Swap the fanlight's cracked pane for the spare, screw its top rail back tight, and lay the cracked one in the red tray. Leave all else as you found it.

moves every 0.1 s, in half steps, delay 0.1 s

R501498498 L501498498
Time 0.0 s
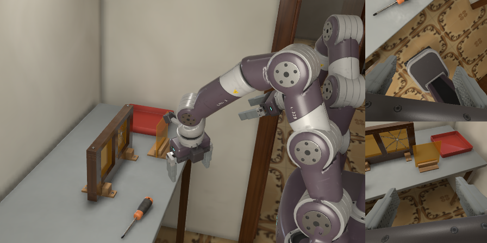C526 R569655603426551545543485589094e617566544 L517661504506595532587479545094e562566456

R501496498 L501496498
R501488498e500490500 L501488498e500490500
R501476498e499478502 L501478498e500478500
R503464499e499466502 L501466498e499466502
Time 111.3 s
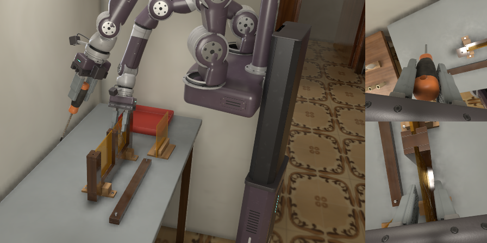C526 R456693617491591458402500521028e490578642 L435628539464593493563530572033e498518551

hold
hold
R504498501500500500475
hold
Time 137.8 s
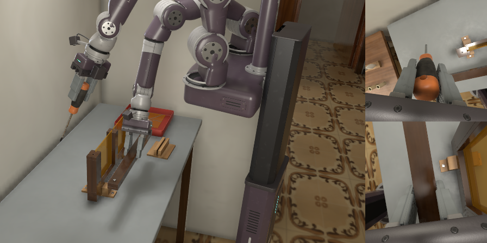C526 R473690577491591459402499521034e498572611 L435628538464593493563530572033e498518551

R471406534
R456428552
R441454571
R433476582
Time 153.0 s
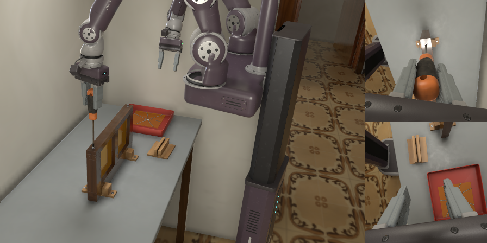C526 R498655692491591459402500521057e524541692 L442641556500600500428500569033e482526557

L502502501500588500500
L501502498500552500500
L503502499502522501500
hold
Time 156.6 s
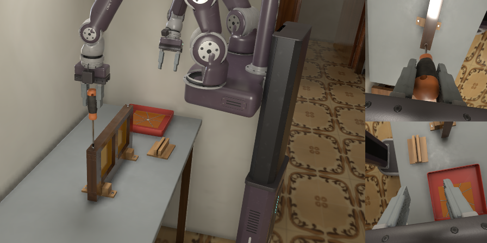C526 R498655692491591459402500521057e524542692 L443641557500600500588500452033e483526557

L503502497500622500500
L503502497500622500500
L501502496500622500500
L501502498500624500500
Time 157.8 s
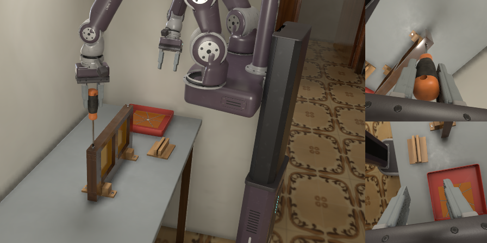C526 R498655692491591459402500521057e524542692 L443641557501600499401500489033e483526557

L501502498500624500500
L501502498500622500500
L501504498500620500500
L503502499500606500500
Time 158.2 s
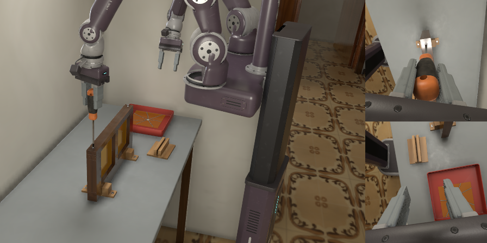C526 R498655692491591459402500521057e524541692 L442641557500600500436500576033e483526557

L503502499500588500500
L503502499500554500500
hold
hold
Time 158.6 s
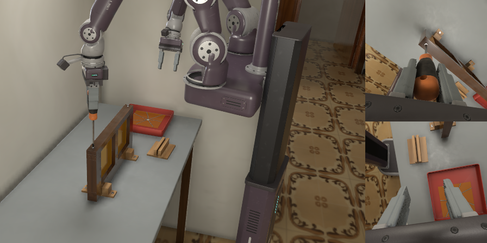C526 R498655692491591459402500521057e524541692 L442641557500600500471500596033e483526557

hold
L503496499500476500500
L503490499500448500500
L503490499502418501500
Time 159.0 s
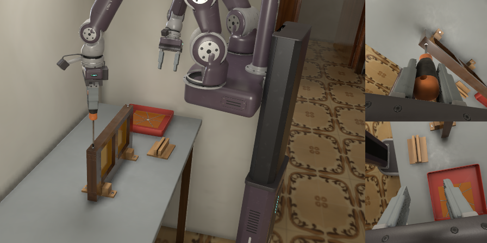C526 R498655692491591459402500521057e524541692 L443641557500600500460500592033e483526557

L503494499502394501500
L503498497500382500500
L503498499500380500500
L503498499500380500500
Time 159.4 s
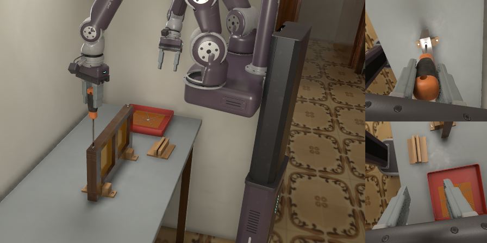C526 R498655692491591459402500521057e524541692 L443640557499600499404500528033e484526557

L503498499501380498500
L503498499502380501500
L504498499502380501500
L504498499500378500500
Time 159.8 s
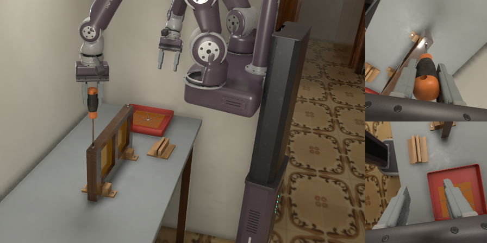C526 R498655692491591459402500521057e524541692 L443640557500600500417500445033e484526557

L502498501500378500500
L502498501500378500500
L502498501502380501500
L502498501502378501500
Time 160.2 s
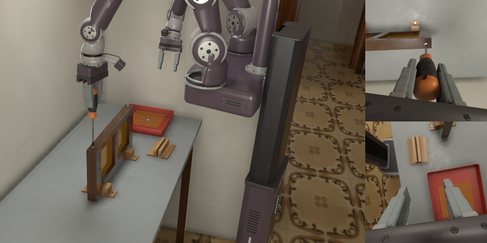C526 R498655692491591459402500521057e524541692 L443640557500600499479499402033e484526557

L503498499502380501500
L501498498500378500500
L500498500500380500500
L500498500500380500500
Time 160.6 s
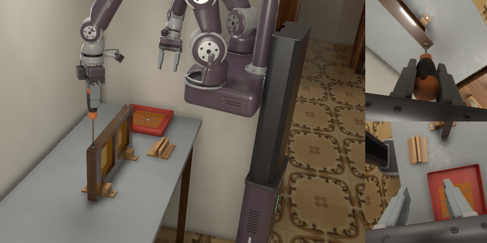C526 R498655692491591459402500521057e524541692 L443640557500600500562500422033e483526557

L503498499502380501500
L503498499502378501500
L501500498500382500500
L501502498500394500500
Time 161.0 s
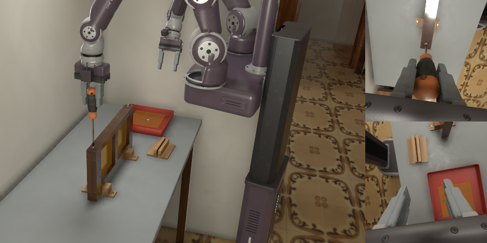C526 R498655692491591459402500521057e524541692 L443640557500600500600500498033e483526557

L501504498500418500500
L503506499500474500500
L503506499499532502500
L504504499499580502500
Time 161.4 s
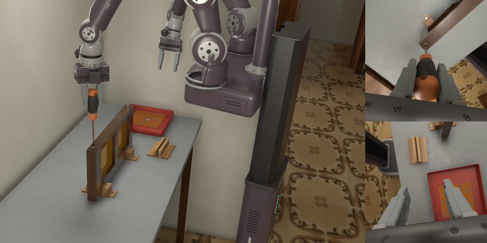C526 R498655692491591459402500521057e524541692 L443641557500600500595500531034e483526557

L503502499500608500500
L503502499498620499500
L501502498498622499500
L503502499500622500500
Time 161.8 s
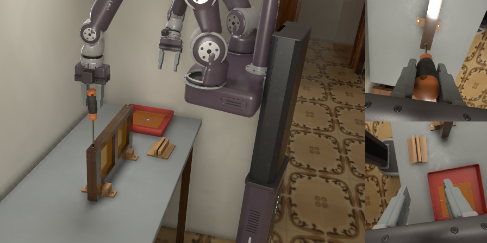C526 R498655692491591459402500521057e524542692 L443641557500600500593500462033e483526557

L503502497500622500500
L503502497500624500500
L501502496500622500500
L501502498499624502500
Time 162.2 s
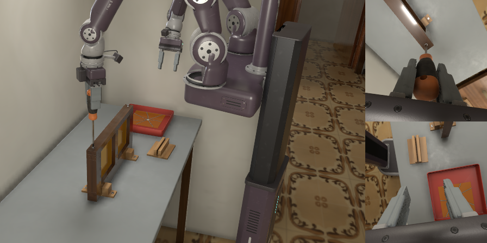C526 R498655692491591459402500521057e524542692 L443641557501600500519500402033e483527557

L501502498499624502500
L501502498499624502500
L501502498499622502500
L501502498499624502500
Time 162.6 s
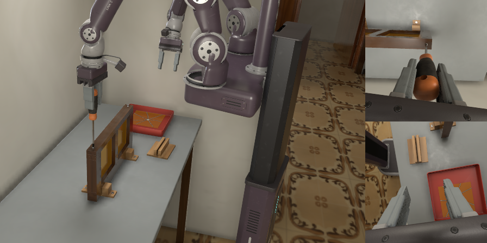C526 R498655692491591459402500521057e524542692 L443641557500600500445500416033e483526557

L501502498499624502500
L501502498500622500500
L500502500500622500500
L500502500500622500500
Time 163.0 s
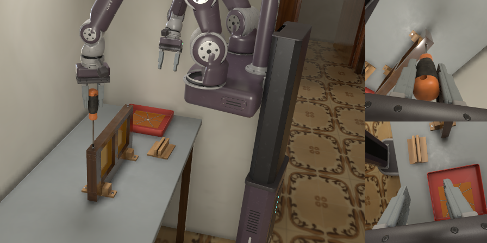C526 R498655692491591459402500521057e524542692 L443641556500600500401500489033e483527557

L501502498500624500500
L503502499502624501500
L503502499502622501500
L502502501500606500500
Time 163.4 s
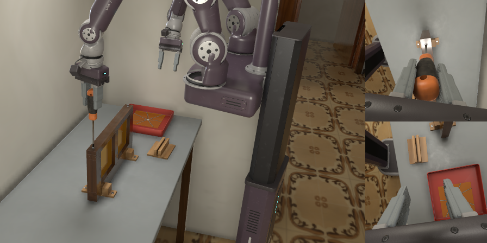C526 R498655692491591459402500521057e524541692 L443641556500600500428500570033e483527557

L502502501500586500500
L502502501500554500500
L503502499
hold
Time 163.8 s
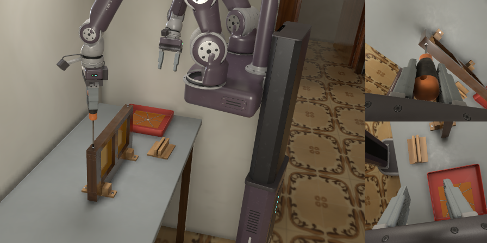C526 R498655692491591459402500521057e524541692 L442641557500600499472500596033e483527557

hold
L503496499502476501500
L503490499500448500500
L503490499500418500500
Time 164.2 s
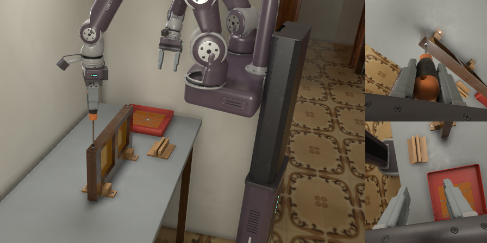C526 R498655692491591459402500521057e524542692 L443641557500600500461500592033e483526557

L503494499502394501500
L503496499502382501500
L503498499500378500500
L503498499500378500500
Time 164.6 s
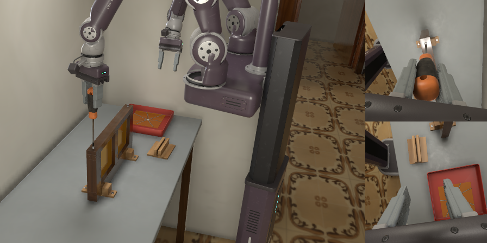C526 R498655692491591459402500521057e524541692 L443640557499600500408500539033e484526557

L503498499500380500500
L503498499501380498500
L503498499501380498500
L503498499500380500500
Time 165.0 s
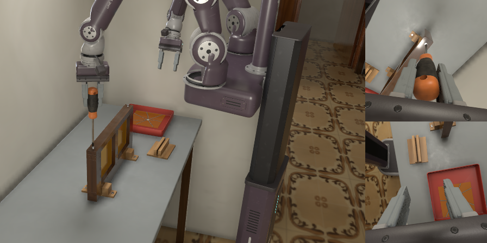C526 R498655692491591459402500521057e524541692 L443640557500600500411500454033e483526557

L504498501499380502500
L504498501502380501500
L502498501502378501500
L501498498500378500500
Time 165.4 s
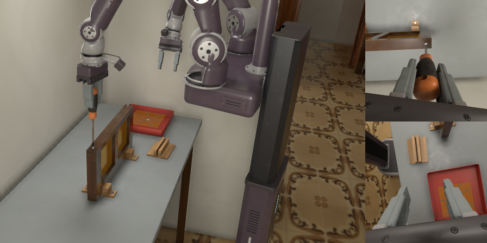C526 R498655692491591459402500521057e524541692 L443640557500600500479500402033e484526557

L502498501500378500500
L502498501502380501500
L503498499502380501500
L501498498500380500500
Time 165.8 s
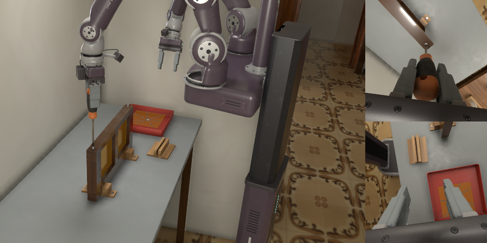C526 R498655692491591459402500521057e524541692 L443640557500600500570500429033e484526557

L501498498500378500500
L500500500500380500500
L503500499500382500500
L503502499500394500500
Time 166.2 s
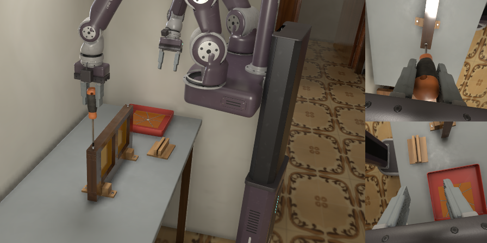C526 R498655692491591459402500521057e524541692 L443640557501600500600499508033e483526557

L501504498499418502500
L501506498499474502500
L503506499500532500500
L503504499500580500500
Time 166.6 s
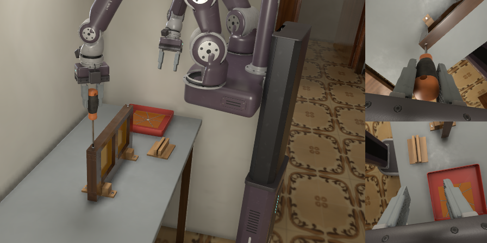C526 R498655692491591459402500521057e524541692 L442641557500600500593500536034e482527557

L503502499500608500500
L503502499500620500500
L503502499500622500500
L503502499500624500500
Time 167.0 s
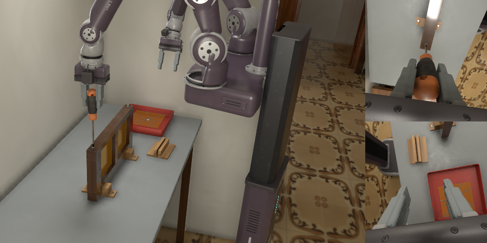C526 R498655692491591459402500521057e524542692 L443641557500600500592500462033e482527557

L503502497499622502500
Re501500498 L503502497499622502500e491498501
L503502499500624500500
L501502498498624499500
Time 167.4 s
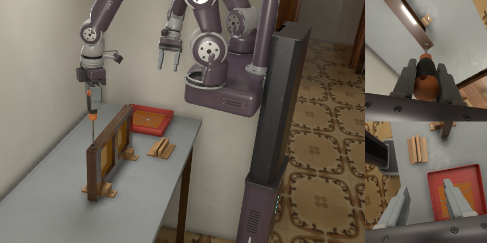C526 R498655692491591459402500521057e524542692 L443641557500600500530500405033e482526557

L501502498500622500500
L501502496499622502500
L503502499499622502500
L501502498499622502500
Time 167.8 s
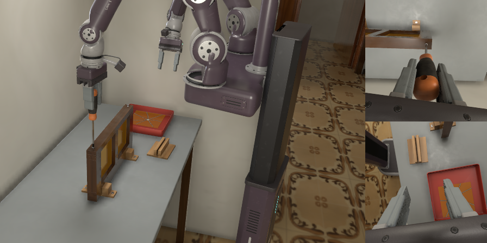C526 R498655692491591459402500521057e524542692 L443641557500600500445500416033e482526557

L501502498500624500500
L501502498500624500500
L501502498500622500500
L501502498500622500500
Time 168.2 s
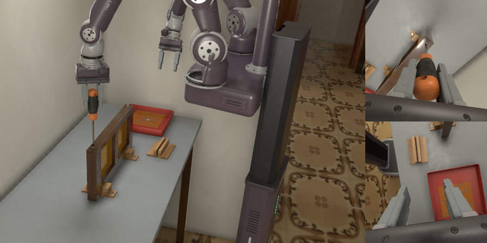C526 R498655692491591459402500521057e524542692 L443641557500600500401500489033e482526557

L503502499500622500500
L503502499501622503500
L503502499502620501500
L500502500500608500500
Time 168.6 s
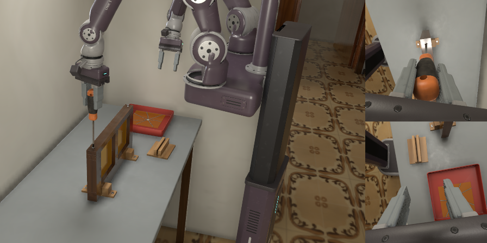C526 R498655692491591459402500521057e524542692 L443641556500600500428500569033e482526557

L500502500500588500500
L502502501500552500500
L503502499
L503502499502504501500
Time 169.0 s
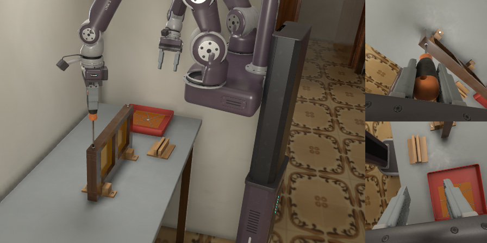C526 R498655692491591459402500521057e524542692 L442641557500600499471501596033e482526557

hold
hold
L503496499500476500500
L503490499500448500500
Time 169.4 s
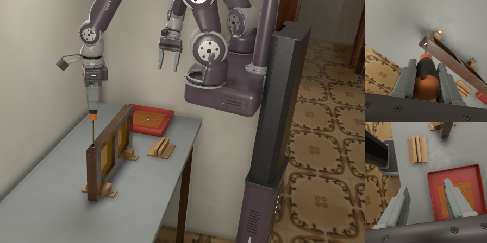C526 R498655692491591459402500521057e524542692 L442641557500600500470500596033e482526557

L503490499500416500500
L504494499500394500500
L504498499500382500500
L503498499500380500500
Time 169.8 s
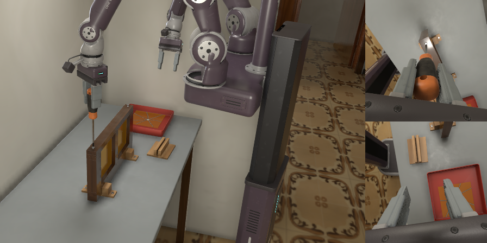C526 R498655692491591459402500521057e524542692 L443640557500600500419500558033e483525557

L503498499500380500500
L503498499500380500500
L503498499500378500500
L503498499500378500500
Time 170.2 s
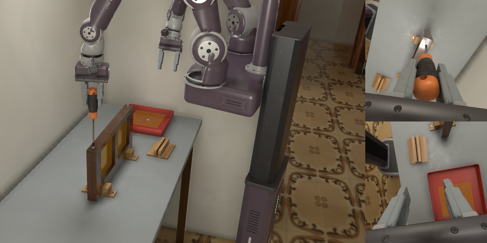C526 R498655692491591459402500521057e524542692 L443640557500600500403500474033e483525557

L503498499500380500500
L502498501500378500500
L502498501502380501500
L502498501502380501500
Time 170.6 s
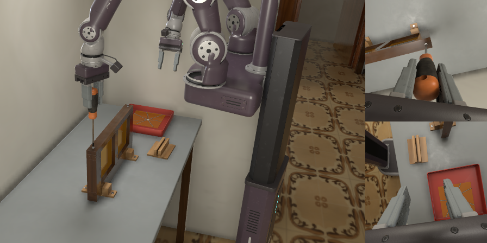C526 R498655692491591459402500521057e524542692 L443640557501600500459500409033e483526557

L503498499500380500500
L503498499500380500500
L500498500500378500500
L500498500500378500500
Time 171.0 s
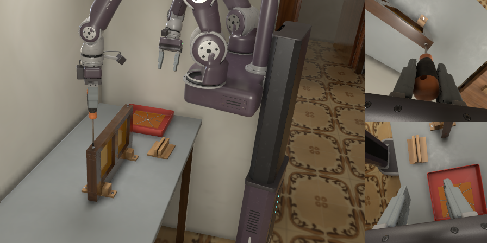C526 R498655692491591459402500521057e524542692 L443640557501600500543500410033e482526557

L501498498500380500500
L503498499499380502500
L503498499499378502500
L503498499502380501500
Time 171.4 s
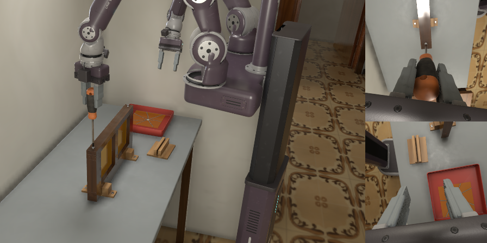C526 R498655692491591459402500521057e524542692 L443640557500600500597500476033e483526557

L501502498502396501500
L501504498500420500500
L501506498500474500500
L503506499500532500500
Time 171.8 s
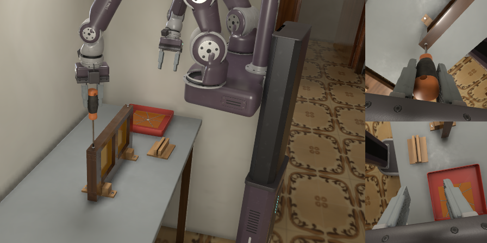C526 R498655692491591459402500521057e524542692 L442641557500600500591500541033e482526557

L503504499499580502500
L504502499499608502500
L503502499500618500500
L501502498498622499500
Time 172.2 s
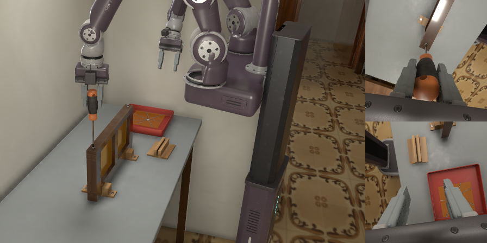C526 R498655692491591459402500521057e524542692 L443641557500600500599500483033e482526557

L501502498498624499500
L503502499499624502500
L503502497499622502500
L503502497500622500500
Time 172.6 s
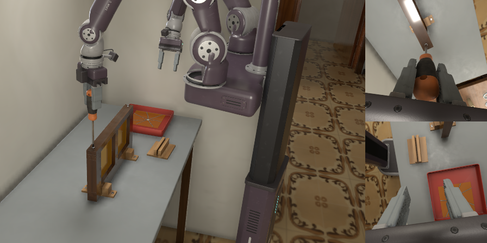C526 R498655692491591459402500521057e524542692 L443641557500600500550500413033e482526557

L501502498500622500500
L501502498500622500500
L501502498499622502500
L503502499499624502500
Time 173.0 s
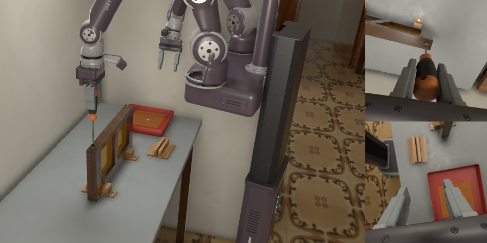C526 R498655692491591459402500521057e524542692 L443641557501600500465500406033e482526557

L503502499499622502500
L501502498499622502500
L501502498500622500500
L501502498500624500500
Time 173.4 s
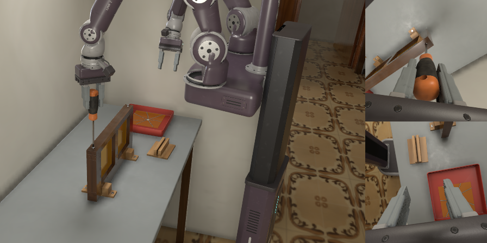C526 R498655692491591459402500521057e524542692 L443641557500600500402500478033e482526557

L501502498500622500500
L503502499500624500500
L502502501499622502500
L503502499500620500500
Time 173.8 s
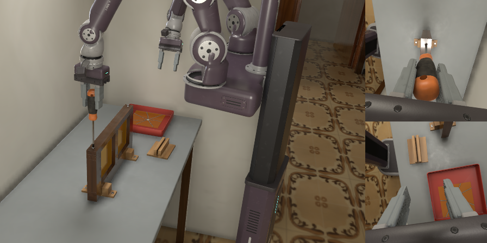C526 R498655692491591459402500521057e524542692 L443641557500600500415500552033e482526557

L501502498500608500500
L503502499502588501500
L503502499500552500500
hold
